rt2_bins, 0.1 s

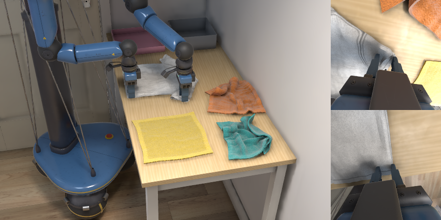R 362 -91 14, 0 0 -100, 52 -85 0, 30. L 587 -29 15, 1 0 -100, 52 -85 0, 37. Base. Camera 1086 -1503 1093, -30 75 -60, 93 37 0

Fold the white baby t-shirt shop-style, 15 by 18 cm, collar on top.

0 128 128 128 128 128 128 173 127 128 127 127 129 128 164 128 128 128
